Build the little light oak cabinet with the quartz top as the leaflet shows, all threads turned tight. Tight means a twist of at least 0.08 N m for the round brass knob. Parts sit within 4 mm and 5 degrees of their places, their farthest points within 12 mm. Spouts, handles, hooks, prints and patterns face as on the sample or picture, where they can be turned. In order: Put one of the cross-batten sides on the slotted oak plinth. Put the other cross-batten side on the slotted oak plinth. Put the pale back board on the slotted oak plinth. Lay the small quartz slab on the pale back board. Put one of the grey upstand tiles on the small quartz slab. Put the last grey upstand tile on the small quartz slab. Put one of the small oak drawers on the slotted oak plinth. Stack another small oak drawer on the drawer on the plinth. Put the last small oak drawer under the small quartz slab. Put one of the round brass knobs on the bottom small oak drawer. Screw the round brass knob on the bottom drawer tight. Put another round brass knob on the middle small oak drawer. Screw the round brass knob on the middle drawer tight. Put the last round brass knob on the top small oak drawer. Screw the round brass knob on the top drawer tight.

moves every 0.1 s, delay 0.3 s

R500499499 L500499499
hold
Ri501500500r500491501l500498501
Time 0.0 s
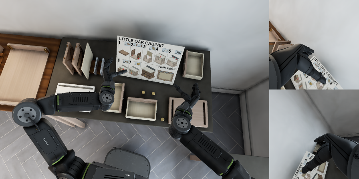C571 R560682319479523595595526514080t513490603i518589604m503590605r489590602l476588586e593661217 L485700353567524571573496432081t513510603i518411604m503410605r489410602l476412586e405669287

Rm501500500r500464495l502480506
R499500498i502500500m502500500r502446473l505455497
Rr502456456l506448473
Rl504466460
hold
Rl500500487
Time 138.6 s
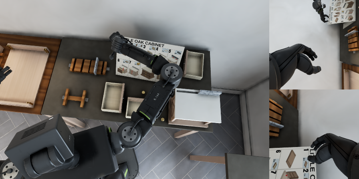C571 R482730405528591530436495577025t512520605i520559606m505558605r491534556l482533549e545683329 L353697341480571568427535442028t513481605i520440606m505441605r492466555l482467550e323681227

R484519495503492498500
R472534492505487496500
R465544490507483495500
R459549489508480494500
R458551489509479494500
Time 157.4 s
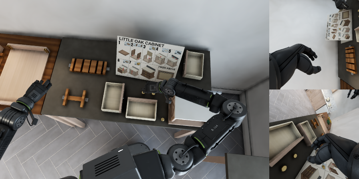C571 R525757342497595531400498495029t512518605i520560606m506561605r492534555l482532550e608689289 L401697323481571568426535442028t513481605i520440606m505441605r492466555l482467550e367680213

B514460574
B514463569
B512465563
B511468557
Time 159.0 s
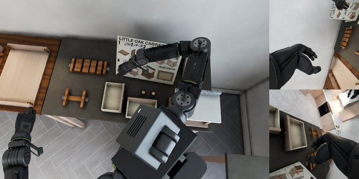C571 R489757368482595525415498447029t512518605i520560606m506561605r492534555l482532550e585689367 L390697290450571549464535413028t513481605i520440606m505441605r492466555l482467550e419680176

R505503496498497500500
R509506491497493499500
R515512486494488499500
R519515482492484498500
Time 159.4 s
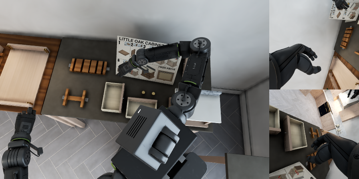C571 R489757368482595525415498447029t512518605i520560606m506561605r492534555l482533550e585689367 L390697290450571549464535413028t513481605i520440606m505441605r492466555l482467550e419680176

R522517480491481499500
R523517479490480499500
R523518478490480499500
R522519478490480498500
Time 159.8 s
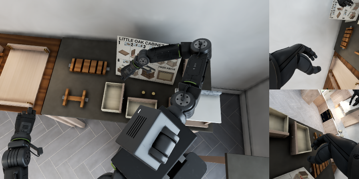C571 R494761363481597515424495435029t512518605i520560606m506561605r492534555l482532550e586690366 L390697290450571550464535413028t513481605i520440606m505441605r492466555l482467550e419680176

R522519478491480498500
R522519478491480498500
R522519478490480498500
R523519478490480497500
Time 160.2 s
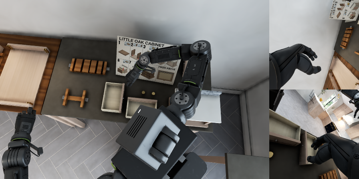C571 R501768355480598499441488420029t512518605i520560606m506561605r492534555l482533550e587693366 L390697290450571549464535413028t513481605i520440606m505441605r492466555l482467550e419680176

R522519478490480497500
R522519479491480498500e486511503
R522519478491481498500
R521517480491482498500
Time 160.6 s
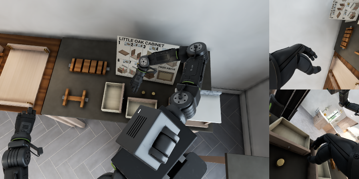C571 R509774347485598484461479410029t512518605i520560606m506561605r492534555l482533550e584697366 L390697290450571549464535413028t513481605i520440606m505441605r492466555l482467550e419680176

R518515482492484498500
R514512486494487498500
R509507491496492499500
hold
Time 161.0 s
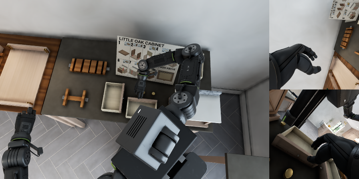C571 R516781340492595471481470407029t512518605i520560606m506561605r492534555l482533550e580701366 L390697290450571549464535413028t513481605i520440606m505441605r492466555l482467550e419680176

hold
R501500499
hold
hold
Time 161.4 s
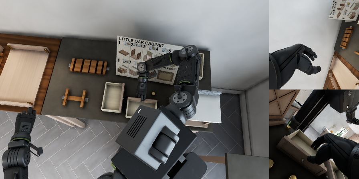C571 R519783337496594466490465407029t512518605i520560606m506561605r492534555l482533550e577704366 L390697290450571549464535413028t513481605i520440606m505441605r492466555l482467550e419680176

hold
R500508498501500500500
R500518497
R500525496501499500500
R500525496
R500518497
hold
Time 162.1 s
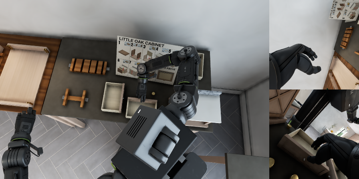C571 R519787336496594466490466407029t512518605i520560606m506561605r492534555l482533550e576706366 L390697290450571549464535413028t513481605i520440606m505441605r492466555l482467550e419680176

hold
hold
hold
Rt500506500i500494500m500494500
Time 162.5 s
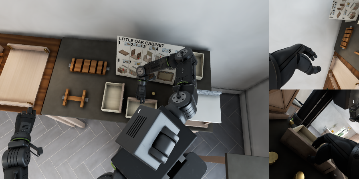C571 R519793336497594466491466406029t512518605i520560606m506561605r492534555l482533550e573710366 L390697290450571549464535413028t513481605i520440606m505441605r492466555l482467550e419680176

hold
Rt500506500i500494500m500494500
Rt500499500i500493500m500494500
Rt500499500i500494500m500494500
Ri500493500m500494500
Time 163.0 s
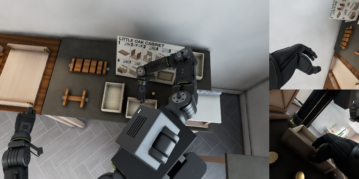C571 R519793336497594467491466406021t512522605i520555606m506556606r492534555l482533550e573710366 L390697290450571549464535413028t513481605i520440606m505441605r492466555l482467550e419680176

Ri500498499m500494499
Rt501506499i500496499m500498499
Rt501512497i499495497m499496497r500500499l500500498
Rt502517495i498492497m499494496r500500497l501500498
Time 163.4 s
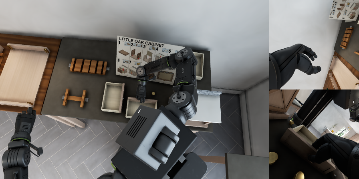C571 R519793335497594467491466406016t512521605i520550606m506550606r492534555l482533550e573710366 L390697290450571550464535413028t513481605i520440606m505441605r492466555l482467550e419680176

R501493500
R501481500m500493497l501500498
R506473505500505500500i499491497r500500498e516481502
R515473513499512500500r500500498l500500498
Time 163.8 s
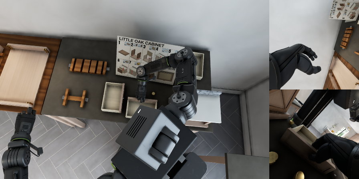C571 R519793336497594467491467406012t512525604i520549605m505549605r492534553l482533549e573710366 L390697290450571549464535413028t513481605i520440606m505441605r492466555l482467550e419680176

R522478517499518501500
R525483516499522501500i498493497r500500498l500500498
R525484508499523501500
R526483500499524501500t502515496m499494497r499500498l500501498
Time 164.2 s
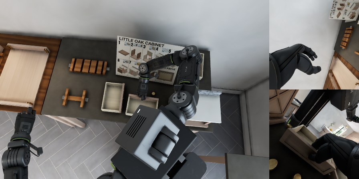C571 R521785338494594467483467407011t512524604i520548605m506548605r492534551l483533547e578704366 L390697290450571550464535413028t513481605i520440606m505441605r492466555l482467550e419680176

R528479494499524501500
R532474491499525501500
R534467492499525501500r500501499l500501499
R534459495499524501500
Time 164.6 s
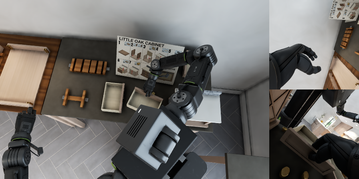C571 R530779341484594470459466415011t512524604i519548605m505548605r492534549l482533545e593697362 L390697290450571549464535413028t513481605i520440606m505441605r492466555l482467550e419680176

R524450501499522501500
R508442507499520501500e530461463
R488439512499517501500t501514496r500501499l500501499
R472441514499513501500
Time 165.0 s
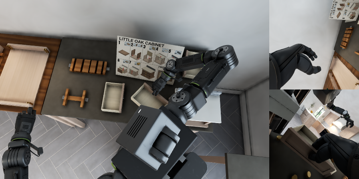C571 R539770339476594475439465429011t512525604i519548605m505548605r492535548l482534544e608682352 L390697290450571550464535413028t513481605i520440606m505441605r492466555l482467550e419680176

R460446514499510501500
R453450513499508501500
R449454511499507501500
R447456510499505501500
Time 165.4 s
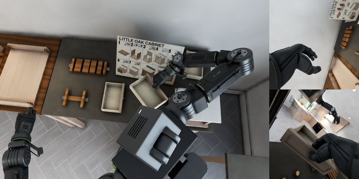C571 R538750343471594481425465444011t512525604i519548605m505548605r492535547l482535543e617670341 L390696290450571550464535413028t513481605i520440606m505441605r492466555l482467550e419680176

R445458509500505501500
R443460508500504501500
R446464507500504502500
R453469505
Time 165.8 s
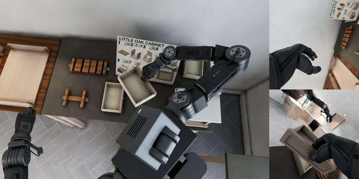C571 R519732348470594482420465451011t512525604i519548605m505548605r492536547l482535543e614672344 L390697290450571549464535413028t513481605i520440606m505441605r492466555l482467550e419680176

R467478503500502502500
R482487501
hold
hold
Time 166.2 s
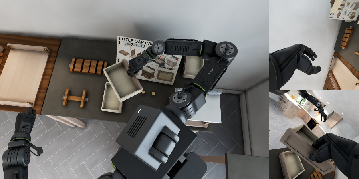C571 R501720351469594484418465454011t512525604i519548605m505548605r492536547l482535543e606679354 L390697290450571549465535413028t513481605i520440606m505441605r492466555l482467550e419680176

hold
hold
R500500500t501515495i500494498r500501500
hold
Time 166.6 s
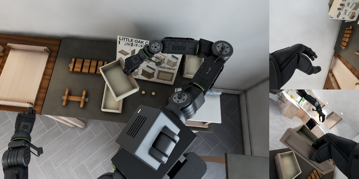C571 R498718351468593484418464455011t512525604i519548605m505548605r492536547l482535543e602682357 L390697290450571550464535413028t513481605i520440606m505441605r492466555l482467550e419680176

B498501496
B493504488
B488507478
B483510468
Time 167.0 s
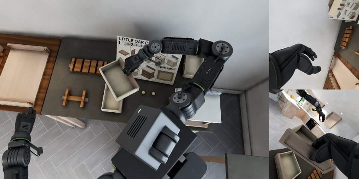C571 R498718351468593484418464455011t511525604i520548605m505549605r492536547l482535543e602682357 L390697290450571549464535413028t513481605i520440606m505441605r492466555l482467550e419680176

Rt503514496 B479513460
B474516451
B471519444
B467521437
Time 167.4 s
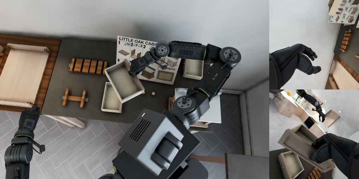C571 R507718347467593486415464461011t511525604i520548605m505549605r492536547l482535543e610682348 L395697294454571553458535416028t513481605i520440606m505441605r492466555l482467550e417680177

B464523431
B461525425
B459527421
B458528417
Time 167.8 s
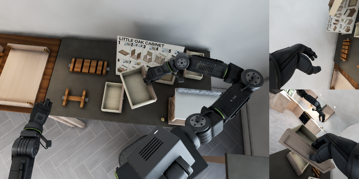C571 R527718336465593492410464475011t511525604i520548605m505549605r492536547l482535543e627682321 L408697301463571560445535424028t513481605i520440606m505441605r492466555l482467550e410680183

B457529415
B456530413
B455530413
B455530414
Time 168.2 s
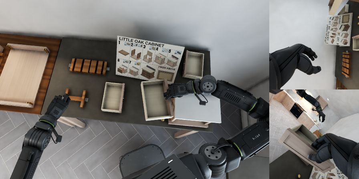C571 R548718317464593499407464493011t511525604i520548605m505549605r492536547l482535543e645682279 L425696307475571566431535436028t513481605i520440606m505441605r492466555l482467550e402680192

B456529416
B458528418
Rt504514496 B460526422
B463525427
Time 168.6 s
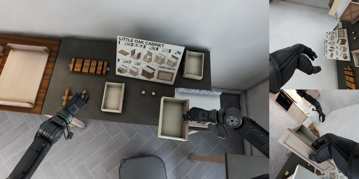C571 R568718289465593508408464516011t511525604i520548605m505549605r492536547l482535543e653682228 L446697310492571570418535455028t513481605i520440606m505441605r492466555l482467550e396680203

B465523432
B468520438
B472517446
B476515454
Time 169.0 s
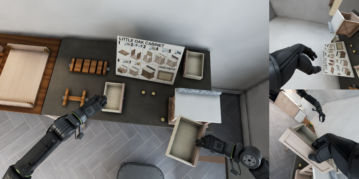C571 R581718257468593516415464539011t513525604i521548605m505549605r492536547l482535543e649682182 L468696306510571570409535477028t513481605i520440606m505441605r492466555l482467550e394680215

Rt501515495i498493498 B480513462
B484509471
B490506480
B495503490
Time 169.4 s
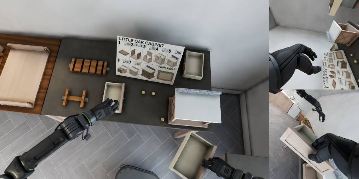C571 R585718236471593521422464551011t513525604i521549605m505548605r492536547l482535543e640682150 L480696302520571567407535491028t513481605i520440606m505441605r492466555l482467550e393680224

hold
hold
hold
hold
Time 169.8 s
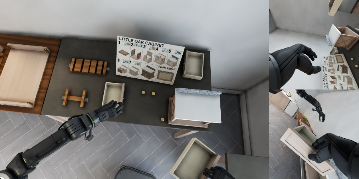C571 R585718229472593522424464555011t513525604i520549606m505549605r492536547l482535543e635682138 L484696300524571566407535496028t513481605i520440606m505441605r492466555l482467550e393680227

hold
R495504506500504500500
R493512517500508500500t500514495i499492497
R490524528500513500500
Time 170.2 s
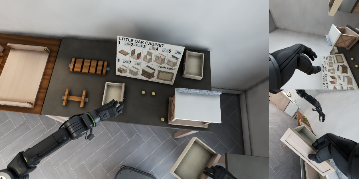C571 R585718230472593522424464555011t513525604i520549606m505549605r492536547l482535543e635682138 L484697301524571566407535495028t513481605i520440606m505441605r492466555l482467550e393680227

R490534533500517500500
R491544531500520500500
R493549527500522500500
R497554520501522500500
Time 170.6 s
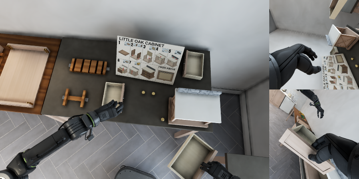C571 R584722234474594524429465560011t512524604i520548606m505549605r492536547l482535543e636685142 L484696301524571566407535495028t513481605i520440606m505441605r492466555l482467550e393680227

R500556515501522500500
R504558511501522500500
R506558509501522500500
R509557508501522499500
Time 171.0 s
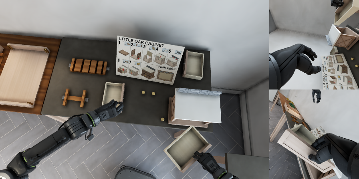C571 R582741246482594529448466578011t511524604i520548605m505549605r492536547l482535543e636693150 L484697301524571566407535495028t513481605i520440606m505441605r492466555l482467550e393680227

R511555508500522499500t503515496i498494498
R512552510500522499500
R512548511500521499500
R511540511501519499500
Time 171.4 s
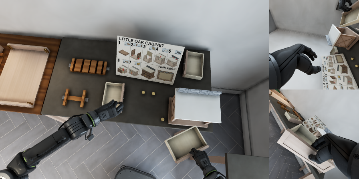C571 R584759249488594532466466587011t511524604i520548605m505549605r492536547l482535543e632707152 L484697301524571566407535495028t513481605i520440606m505441605r492466555l482467550e393680227

R510532509500515499500
R506519505
R503509502500505500500
R501502499501502500500
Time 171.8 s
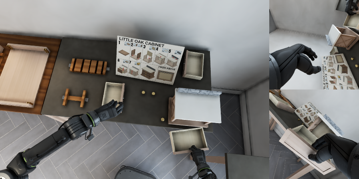C571 R588778254498594534490466594011t512525604i520549606m505549605r492536547l482535543e624724151 L484697301524571566407535495028t513481605i520440606m505441605r492466555l482467550e393680227

hold
hold
hold
R500502509501502500500
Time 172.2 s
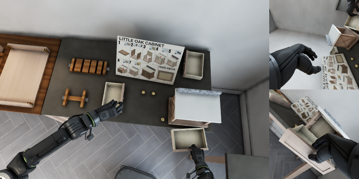C571 R590782255500594533495467594011t512525604i520549606m505549605r492536547l482535543e620729151 L484697301524571566407535495028t513481605i520440606m505441605r492466555l482467550e393680227

R501505518501504500500
R501505525
R502502525500503499500
R504500520500503499500
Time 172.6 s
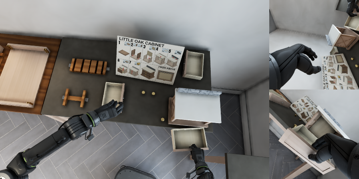C571 R590782256500594534497466594011t512525604i520549606m505549605r492536547l482535543e619729152 L484697301524571566407535495028t513481605i520440606m505441605r492466555l482467550e393680227

R505499515500505500500
R507499509501507500500
R508499505501509500500
R506499506
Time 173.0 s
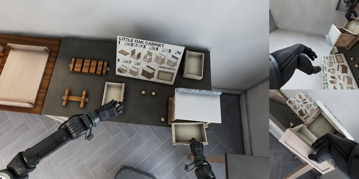C571 R591784265502594533500467594011t512525604i520549606m505549605r492536547l482535543e616733159 L484697301524571566407535495028t513481605i520440606m505441605r492466555l482467550e393680227

R503499509501504500500
R501498513
R500499513
R500498509
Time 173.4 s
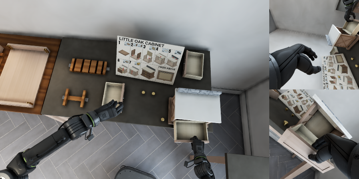C571 R593784268505594533508466594011t511525604i520548606m505549605r492536547l482535543e613736161 L484697301524571566407535495028t513481605i520440606m505441605r492466555l482467550e393680227

hold
R500498500t503514496i499492497
hold
hold
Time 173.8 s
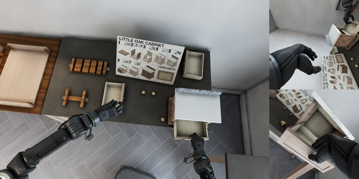C571 R593784272505594534509466594011t511525604i520548606m505549605r492536547l482535543e612737164 L484697301524571566407535495028t513481605i520440606m505441605r492466555l482467550e393680227

R499499507
R499500516
R499500525500500499500
R499500529e493497531
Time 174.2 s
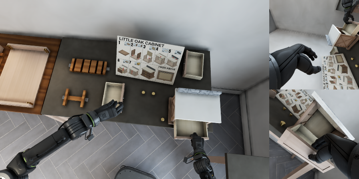C571 R593784272505594534509466594011t511524604i520548605m505549605r492536547l482535543e612737165 L484697301524571566407535495028t513481605i520440606m505441605r492466555l482467550e393680227

R500499532e493495534
R501498534e491494535
R502498534e488495535
R502497534e487494534
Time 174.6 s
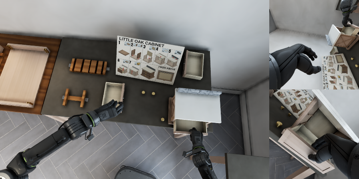C571 R593784281506594533509466594011t512524604i520548605m505549605r492536547l482535543e610737172 L484697301524571566407535495028t513481605i520440606m505441605r492466555l482467550e393680227

R502498529e488494530
R502498524e489495525
R501498514e493496516
Re496498509
